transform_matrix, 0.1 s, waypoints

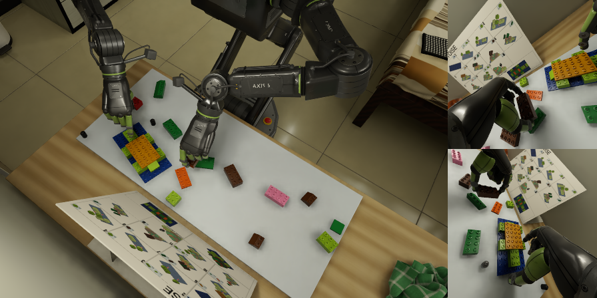R 546 -10 97, 1 0 -100, 74 67 1, 56, tips 15 -2 124, 15 95 125, 6 44 74, -10 40 66, -22 39 59. L 522 204 91, -1 1 -100, -99 -12 0, 38, tips 15 -11 124, 15 -84 126, 6 -45 63, -10 -43 56, -22 -42 51. Base. Camera 808 480 877, -39 -25 -89, -58 81 3
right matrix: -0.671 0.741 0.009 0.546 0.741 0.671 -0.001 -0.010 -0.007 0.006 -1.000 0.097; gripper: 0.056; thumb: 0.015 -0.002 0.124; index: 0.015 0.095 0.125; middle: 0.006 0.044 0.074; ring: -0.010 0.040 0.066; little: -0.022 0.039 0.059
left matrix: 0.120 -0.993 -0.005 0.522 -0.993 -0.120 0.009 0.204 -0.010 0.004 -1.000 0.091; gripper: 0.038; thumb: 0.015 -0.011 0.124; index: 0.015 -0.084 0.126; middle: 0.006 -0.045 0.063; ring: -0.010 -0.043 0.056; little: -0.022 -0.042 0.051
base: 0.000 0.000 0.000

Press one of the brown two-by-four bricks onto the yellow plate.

right matrix: -0.761 0.648 0.007 0.540 0.648 0.761 0.000 -0.018 -0.006 0.005 -1.000 0.095; thumb: 0.015 -0.003 0.125; index: 0.015 0.096 0.125; middle: 0.006 0.044 0.075; ring: -0.010 0.040 0.065; little: -0.021 0.039 0.058
left matrix: 0.029 -1.000 0.003 0.543 -1.000 -0.029 0.011 0.177 -0.011 -0.003 -1.000 0.093; gripper: 0.024; thumb: 0.016 -0.026 0.124; index: 0.016 -0.069 0.125; little: -0.021 -0.041 0.051
